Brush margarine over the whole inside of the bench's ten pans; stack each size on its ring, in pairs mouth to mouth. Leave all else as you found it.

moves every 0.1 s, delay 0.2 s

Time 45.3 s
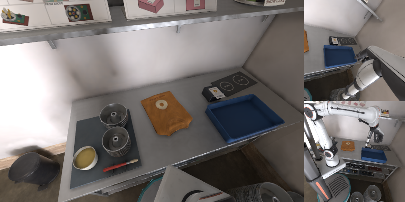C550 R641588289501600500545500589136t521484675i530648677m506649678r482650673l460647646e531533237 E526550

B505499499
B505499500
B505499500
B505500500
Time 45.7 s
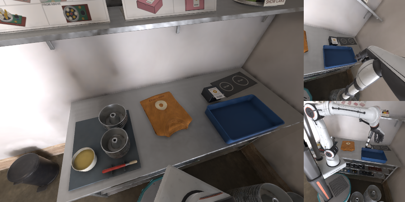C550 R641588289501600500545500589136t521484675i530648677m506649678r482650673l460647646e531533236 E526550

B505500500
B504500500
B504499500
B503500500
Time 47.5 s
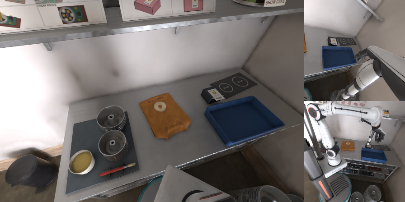C550 R641588289501600500545500589136t521484675i533648677m508649678r485559619l469560627e530533236 E526550

Rr500500497l501500493
R495501504499499500500t500505501i501492501m500495500r500500498l501500497
R486504514497498500500t500510501i501487501m500489500
R474508525494496499500t500512501i500487500m500488500r500500499
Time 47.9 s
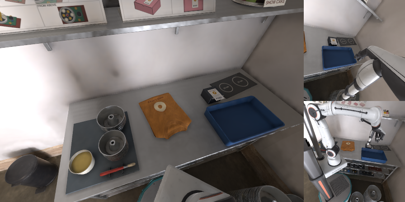C550 R641588289501600500545500589136t521484675i533648677m509649678r486557595l469555586e530533236 E526550

R462511534492494498500t500513500i500489500m500488500
R456511537491493497500t500512500i500488500m501488500
R456510534493493495500t500512500i500488500m501488500
R456509533495492494500t500513500i500488500m500488500
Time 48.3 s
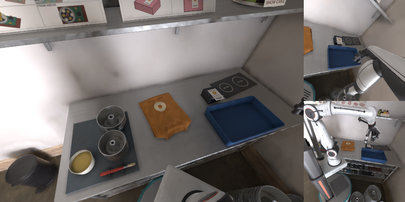C550 R629592301503599490539508592110t522501677i534630678m508634678r486557594l470555585e527534231 E526550

R457508531497492492500t500512500i500488500m500488500
R458508530499491491500t500511500i500488500m500488500
R458508530501491491500t500510500i500488500m500488500
R458508531504490490500t500510500i500488500m500488500
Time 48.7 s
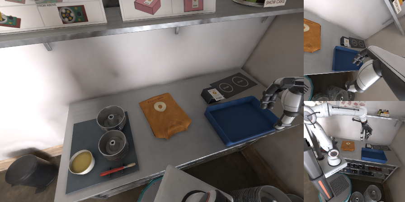C550 R611596315516597482529513595078t521516677i534614678m509618678r486557594l470555585e527536218 E526550

R456508533506488490500t500509500i500488500m500488500
R453509535508487490500t500509500i500488500m500488500
R450512538510485491500t500510500i500495500m500488500
R447514538512483493500t500510500i500495500m500495500
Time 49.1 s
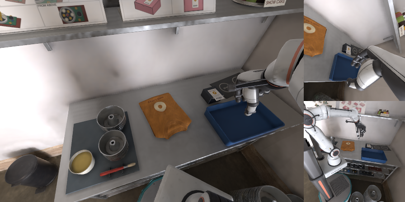C550 R595599328532594488518506598054t521527677i534600678m509604678r486557594l470555585e535538207 E526550

R447516536512482495500t500506500i500499500
R446519533512481497500t500506499i499493499m500495499r500500498l500500498
R446521530512480499500t500501500i500499500m500497500r500501500l501500500
R445524526511479501500t500503499i500498499m500498499r500500501
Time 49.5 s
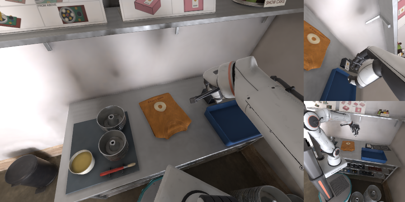C550 R571605348545588514490489599034t522538677i534592678m509594678r486557594l470555585e547539203 E526550

R446527522509479503500t501512497i500495498m500496498r500501498l501501498
R445530517507478504500t500502500i500501500m500500501r500500501l500500501
R444531513506477505500t500502500i500500501m500499500r500500499l500500499
R444530508505477507500t499494502i500504501m500502501r500500501l500500501
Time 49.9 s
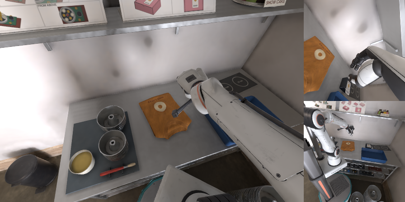C550 R546615360537584539461477589020t522546675i533587676m509589676r486558592l470556583e552537208 E526550

R443530503504476508500t499497501
R441528497502475508500r500500501
R441526491500474509500
R442520487499473509500
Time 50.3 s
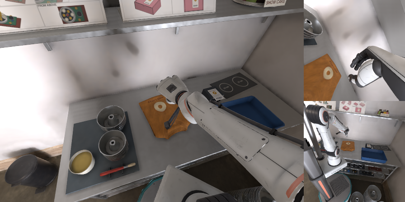C550 R523625364519583552438469572027t521542676i533590678m509590678r486557593l470556584e552534218 E526550

R444516483498473509500
R444511478497473508500
R446507474496472507500
R463504480497479505500
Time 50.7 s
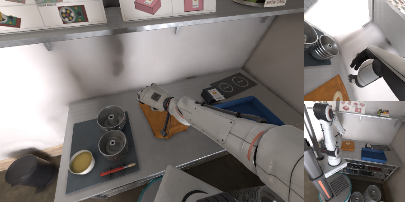C550 R492635357486584552417461540028t521542676i533591678m509591678r486557594l470556584e550531232 E526550

R486502492
hold
hold
hold
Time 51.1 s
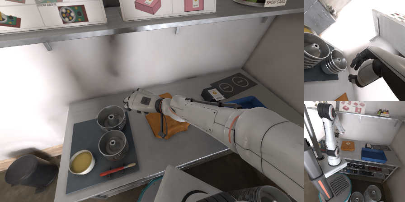C550 R478637350471585544411459521028t521542676i533591678m509591678r486557594l470556584e549531241 E526550

hold
R502499500500500500500
R503498501
hold
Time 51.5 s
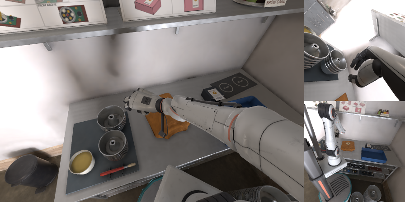C550 R478637350470585544412458521028t521542676i533591678m509591678r486557594l470556584e548531241 E526550

hold
hold
R479500484498488500500
R458501468496476501500
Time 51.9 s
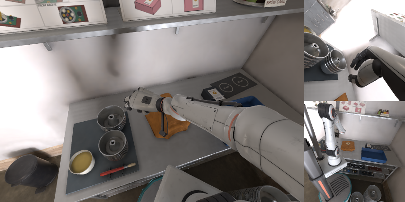C550 R478636351470585544412458521028t521542676i533591678m509591678r486557594l470556584e548531241 E526550

R451501461495471499500
R455500459495470498500
R460500457495470497500
R464501456495471495500
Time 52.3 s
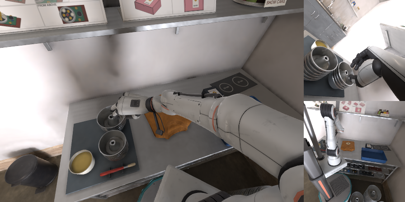C550 R461637337460587527409460493028t521542676i533591678m509591678r486557594l470556584e546531248 E526550

R468502456495471493500
R472503457495471492500
R476504458496471491500
R478506458497472489500
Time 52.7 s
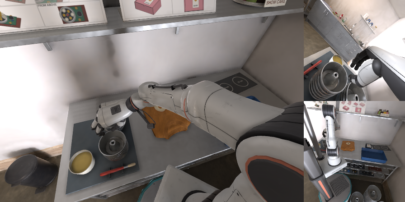C550 R446638318462593504416468457028t521542676i533591678m509591678r486557594l470556584e540533257 E526550

R482508460497473488500
R486510462498473487500
R489512465498474486500
R492514467498475485500
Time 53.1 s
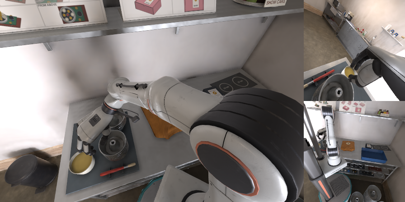C550 R438642300482598489435479427028t521542676i533591678m509591678r486557594l470556584e529537265 E526550

R495517470498475485500
R499519473499475485500
R502522477498475484500
R505524480498476483500
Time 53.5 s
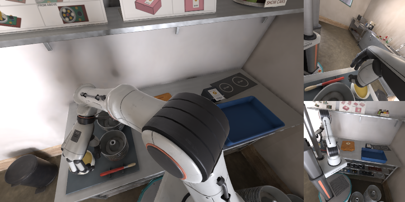C550 R437649286510599486464490407028t521542676i533591678m509591678r486557594l470556584e513544270 E526550

R507527484498477483500
R510529488498477483500
R512531493498477483500
R512532496498477483500
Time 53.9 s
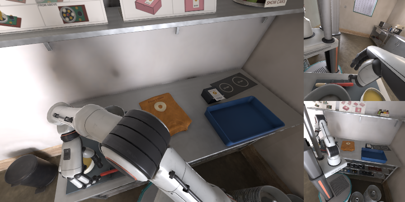C550 R440660279538592492498492400028t521542676i533591678m509591678r486557594l470556584e495557272 E526550

R511530499498478485500
R510528502499481488500
R508521503499486491500
R505514502499490494500
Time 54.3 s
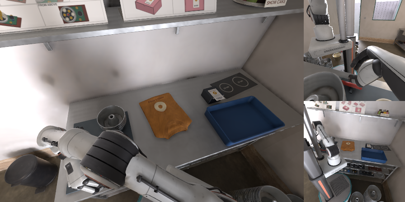C550 R446672279559580506529486405028t521542676i533591678m509591678r486557594l470556584e479575270 E526550

R503507501500494497500
hold
hold
hold
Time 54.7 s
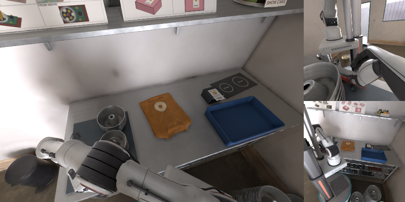C550 R448678280564575513539482410028t521542676i533591678m509591678r486557594l470556584e473585268 E526550

R506504506500498500500
R510508511500495500500
R512511513500494500500
R510512511500494501500
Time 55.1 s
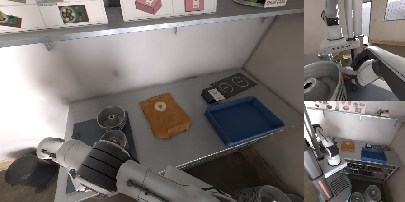C550 R449679282564575515541483411028t521542676i533591678m509591678r486557594l470556584e473585268 E526550

R506513508500496501500
R502512505
R501512504500499500500
R501511503
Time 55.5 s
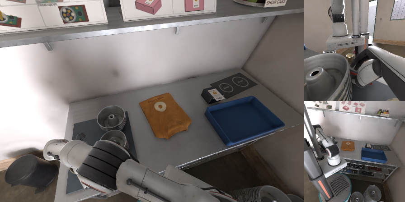C550 R452685286563575519548483414028t521542676i533591678m509591678r486557594l470556584e472586269 E526550

R501506501
R501502500
hold
hold
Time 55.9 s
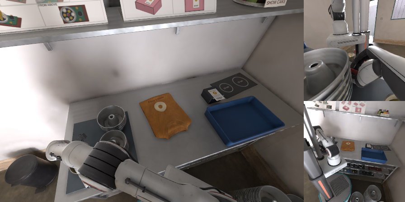C550 R452688287563575520548483414026t522543676i533591678m509591678r486557594l470556584e471590270 E526550

Rt498497500
Rt498500500m500498500
Rt499503500i500497500m500495500
Rt499502501
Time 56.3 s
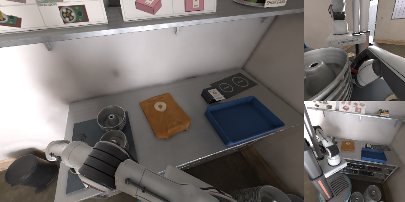C550 R451688287563575520548483414026t522544676i533591678m509591678r486557594l470556584e471590270 E526550

Rt499503501i500497501m500495500
Rt499504500i500496500m500494499
Rt499505500i500495500m500493499
Rt499506500i500494500
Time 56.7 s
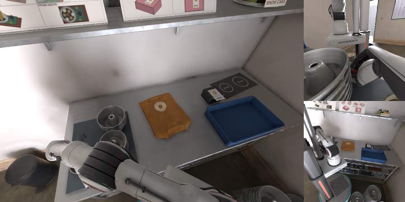C550 R451688287563575520548483414021t522545677i533588678m509588679r486557594l470556584e471590270 E526550

Rt499505500i500495500m499493499
Rt499500499i500501499m499493499
Ri500501499m499492499
hold
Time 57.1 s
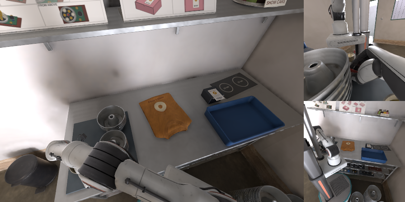C550 R451688287563575520548482414014t522549677i534584679m510586679r486557594l470556584e471590270 E526550

Ri500501500m499491498
Rt500499500m499491498
Rm499491498
Rm499490498
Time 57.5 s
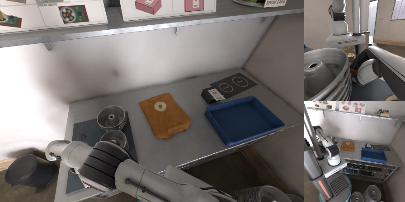C550 R451688287563575519548482414015t521549676i534585678m510585680r486557594l470556584e471590270 E526550

Ri500501500
Rt500499500m499489497
Rt501508498i499497499m499490495r500500499l500500499
Rt502518495i499491498m498486493r500500496l500500496
Rt503526491i498487496m498482491r500500496l501501496
R502501502t502521492m498481491r500500496l501501496
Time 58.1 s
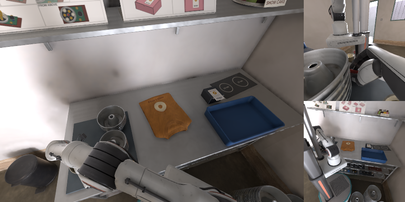C550 R451688287563575519548481414014t521549676i533586678m510583680r486557594l470556584e471590270 E526550

R501490502501500501500i498488496r500500496l501501497
R499476500501501502500r500500496l501501497
R491468492499504509500t502519493i498490497m499485493r500501496l500501497
R481468484496507516500t501515495i499493498m499488495r500501496l500501497
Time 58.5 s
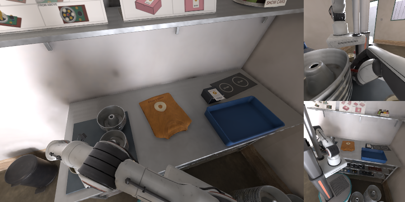C550 R452686287563575519548482414007t522554675i533583677m509581679r486557588l470557579e472589270 E526550

R470472482494508522500t501518494i499492497m499487494r500501496l500501497
R461477483493508525500t502521492i498491496m499486493r499501496l500501497
R455473491494507527500t502522491i498490496m499485492l500501497
R452466501496506529500t502522492r499502498
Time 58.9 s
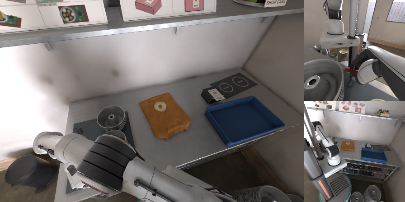C550 R442674281546588511544488411007t522553675i533582677m509580679r486558583l470558575e478574268 E526550

R456458511499504529500m499485493
R460454518500503528500r500502499
R463462520500502527500
R464475520500501525500
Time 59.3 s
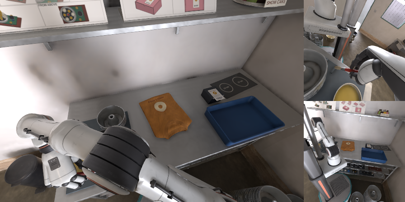C550 R423664279513599504540498408007t522553675i533582677m509580679r486559580l469559572e487563267 E526550

R470490515500500518500
R477498510500500513500
R488501505500501508500
R497500502
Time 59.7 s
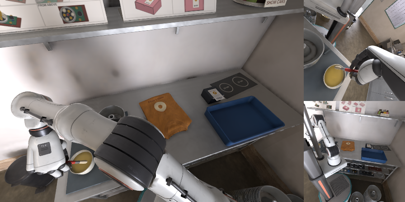C550 R403650288475597504535513407007t522553675i533582677m509580679r486561580l469559572e492558269 E526550

Rt500520493i498491497m499487494
Rt500514495i499494498m500490495
hold
hold
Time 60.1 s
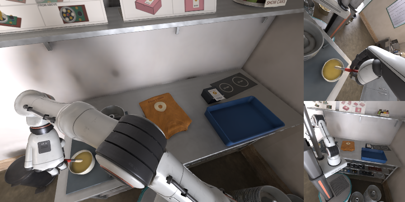C550 R399650290468595504534516407007t522553675i533582677m509580679r486561580l469559572e493558269 E526550

hold
hold
R501499499
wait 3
R503502500503498499500
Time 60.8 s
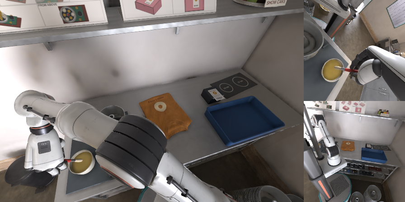C550 R399650289468595504534516407007t522553675i533582677m510580679r486561580l469559572e493558269 E526550

R505504500507497499500
R507504501511496498500t499516495i499493498m499489495
R508505501512495498500
R506512500508497499500t500519493i498492497m499488494
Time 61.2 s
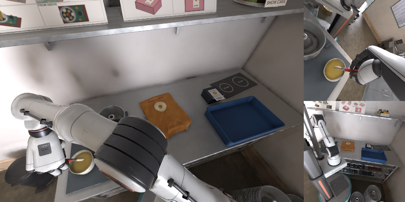C550 R400651290469595510537521409007t522553675i533582677m510580679r486561580l469559572e493557268 E526550

R503518500t500522492i498491497m499487494
R500519499t500520493i498492497
R497515496t500517494i499493498m499489495
R493509490t500519493i498492497m499488494
